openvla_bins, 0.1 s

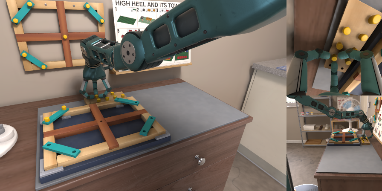R -206 8 783, -3 90 44, 29 43 -86, 24, tips 0 -21 136, 17 10 137, -17 10 136. Base. Camera 386, 3 -90 -44

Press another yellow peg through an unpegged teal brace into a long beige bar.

128 128 128 128 128 128 23 128 128 128 128 128 128 128 128 128 128 128 128
